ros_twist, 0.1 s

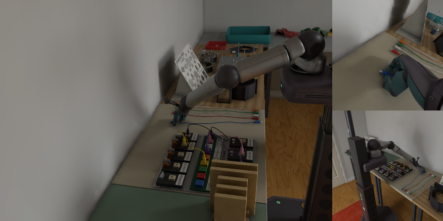R 686 -144 -5, 34 6 -94, 17 -99 0, 2, tips 18 34 105, 19 58 107, 6 44 69, -10 40 62, -21 40 55. Base. Camera 279 1360 885, 25 -85 -46, -97 -25 -6

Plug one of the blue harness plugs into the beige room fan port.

twist: {linear: {x: 0.000, y: 0.009, z: 0.091}, angular: {x: 0.00, y: 0.00, z: 0.00}}
gripper: {position: 0.000}
thumb: {thumb_x: 0.000, thumb_y: 0.000, thumb_z: 0.000}
index: {index_x: 0.000, index_y: 0.000, index_z: 0.000}
middle: {middle_x: 0.000, middle_y: 0.000, middle_z: -0.012}
ring: {ring_x: 0.000, ring_y: 0.000, ring_z: -0.010}
little: {little_x: 0.000, little_y: 0.005, little_z: -0.011}
cmd_vel: {linear: {x: 0.000, y: 0.000}, angular: {z: 0.00}}
